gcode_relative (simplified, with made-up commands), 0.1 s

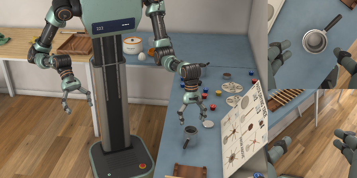R 460 -262 235, 75 15 -64, 20 -98 0, 83, tips 0 -51 145, 12 50 147, -12 50 147. L 598 230 130, 20 -2 -98, 1 -100 2, 82, tips 0 51 145, 12 -49 147, -12 -49 146. Base. Camera 1642 -340 999, -83 23 -51, 30 95 -4

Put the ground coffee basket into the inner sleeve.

T1 G91 G1 X0.0 Y0.0 Z0.0 A0.0 B0.0 C0.0 S84.0
T2 G91 G1 X-9.2 Y7.6 Z6.5 A-0.4 B-5.8 C0.6 S83.9
